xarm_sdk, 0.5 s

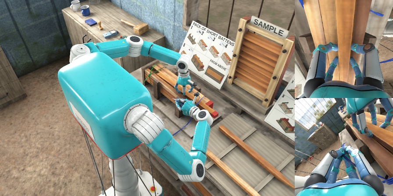R 400 -53 1017, 8 97 -24, 15 -25 -96, 0, tips 0 -4 125, 7 0 126, 0 4 127, -7 0 127. L 508 11 978, 1 -7 -100, -71 -71 4, 39, tips 0 28 122, 24 0 122, 0 -25 122, -27 0 122. Base. Camera -320 -792 2093, 40 58 -71, 79 -62 -6
right.set_servo_cartesian([400.1, -53.3, 1017.3, -103.9, -9.7, -2.4])
right.set_gripper_position(0)
right.move_thumb(0.0, -3.9, 125.1)
right.move_index(7.3, 0.0, 125.6)
right.move_middle(0.0, 4.1, 126.9)
right.move_ring(-6.8, 0.0, 126.6)
left.set_servo_cartesian([507.9, 11.0, 978.1, 177.5, -3.1, -44.8])
left.set_gripper_position(266)
left.move_thumb(0.0, 28.0, 121.7)
left.move_index(24.4, 0.0, 122.0)
left.move_middle(0.0, -24.9, 122.2)
left.move_ring(-27.5, 0.0, 122.5)
base.move(0.0, 0.0, 0.0)

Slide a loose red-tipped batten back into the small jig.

right.set_servo_cartesian([400.0, -53.3, 1017.3, -103.8, -9.7, -2.4])
right.move_thumb(0.0, 14.7, 113.6)
right.move_index(-18.5, 0.0, 107.2)
right.move_middle(0.0, -23.7, 110.5)
right.move_ring(19.8, 0.0, 108.5)
left.set_servo_cartesian([507.9, 20.3, 979.2, 176.8, -3.8, -44.8])
left.set_gripper_position(167)
left.move_thumb(0.0, 5.9, 111.7)
left.move_index(-8.6, -3.0, 102.0)
left.move_middle(1.0, 9.1, 101.1)
left.move_ring(8.5, -3.0, 100.5)
